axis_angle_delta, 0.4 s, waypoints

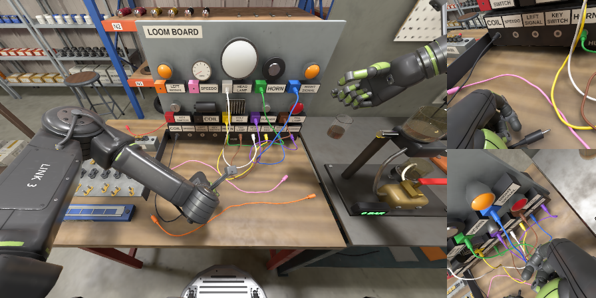R 475 -266 349, 4 96 -27, 50 -25 -83, 11, tips 17 28 106, 18 65 108, 6 43 75, -10 41 66, -22 39 60. L 397 41 19, 24 -31 -92, -78 -63 1, 11, tips 17 -28 106, 18 -65 108, 7 -43 74, -10 -41 66, -21 -39 60. Base. Head 0 47. Camera 103 -2 540, 68 0 -73, 0 -100 0

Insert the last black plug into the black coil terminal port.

right position: 0.1 0.2 0.0; rotation: -0.60 -0.51 -0.61 0.1; gripper: 1.1; thumb: 0.0 0.0 0.0; index: 0.0 0.0 0.0; middle: 0.0 0.1 0.0; ring: 0.0 0.0 -0.1; little: 0.0 0.0 -0.1
left position: 0.0 0.2 -0.1; gripper: 1.1; thumb: 0.0 0.0 0.0; index: 0.0 -0.1 0.0; middle: 0.0 0.0 0.0; ring: 0.0 0.0 0.0; little: 0.0 0.0 0.0
base: 0.0 0.0 0.0
head: 0.1 0.0
